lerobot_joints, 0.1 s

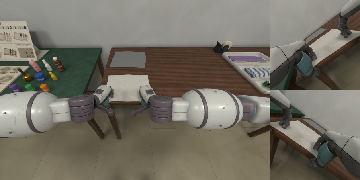R joints 95 47 -91 136 10 -84 87, 600 -50 812, 27 4 -96, 95 11 28, 41, tips 22 28 153, 30 88 154, 5 91 154. L joints 96 61 -91 139 11 -73 84, 599 156 812, 26 -2 -97, -96 10 -26, 40, tips 22 -28 153, 30 -88 154, 6 -90 154. Torso joints 373. Base. Head 0 49. Camera 232 0 1321, 66 0 -75, 0 -100 0
{"right_j1.pos": 94.9, "right_j2.pos": 46.6, "right_j3.pos": -91.0, "right_j4.pos": 136.2, "right_j5.pos": 9.8, "right_j6.pos": -83.6, "right_j7.pos": 87.0, "right_grip.pos": 35, "right_thumb_x.pos": 21.6, "right_thumb_y.pos": 27.7, "right_thumb_z.pos": 153.0, "right_index_x.pos": 29.7, "right_index_y.pos": 88.2, "right_index_z.pos": 153.8, "right_middle_x.pos": 5.5, "right_middle_y.pos": 90.5, "right_middle_z.pos": 154.3, "left_j1.pos": 95.6, "left_j2.pos": 61.5, "left_j3.pos": -91.3, "left_j4.pos": 138.7, "left_j5.pos": 11.3, "left_j6.pos": -73.2, "left_j7.pos": 84.2, "left_grip.pos": 34, "left_thumb_x.pos": 21.6, "left_thumb_y.pos": -28.0, "left_thumb_z.pos": 153.2, "left_index_x.pos": 30.0, "left_index_y.pos": -87.9, "left_index_z.pos": 154.2, "left_middle_x.pos": 5.5, "left_middle_y.pos": -89.5, "left_middle_z.pos": 154.2, "t1.pos": 373.3, "forward.pos": 0.0, "left.pos": 0.0, "turn_left.pos": 0.0, "pan.pos": 0.1, "tilt.pos": 48.6}

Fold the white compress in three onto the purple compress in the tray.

{"right_j1.pos": 91.5, "right_j2.pos": 47.0, "right_j3.pos": -93.1, "right_j4.pos": 137.0, "right_j5.pos": -1.9, "right_j6.pos": -83.6, "right_j7.pos": 89.3, "right_grip.pos": 29, "right_thumb_x.pos": 21.6, "right_thumb_y.pos": 34.7, "right_thumb_z.pos": 152.0, "right_index_x.pos": 29.7, "right_index_y.pos": 86.2, "right_index_z.pos": 153.8, "right_middle_x.pos": 5.5, "right_middle_y.pos": 87.5, "right_middle_z.pos": 154.3, "left_j1.pos": 90.8, "left_j2.pos": 62.3, "left_j3.pos": -92.3, "left_j4.pos": 139.6, "left_j5.pos": -2.1, "left_j6.pos": -72.6, "left_j7.pos": 88.5, "left_grip.pos": 32, "left_thumb_x.pos": 21.6, "left_thumb_y.pos": -29.1, "left_thumb_z.pos": 153.2, "left_index_x.pos": 29.9, "left_index_y.pos": -86.1, "left_index_z.pos": 153.9, "left_middle_x.pos": 6.5, "left_middle_y.pos": -89.5, "left_middle_z.pos": 154.2, "t1.pos": 373.1, "forward.pos": -0.1, "left.pos": 0.0, "turn_left.pos": 0.0, "pan.pos": 0.2, "tilt.pos": 48.6}
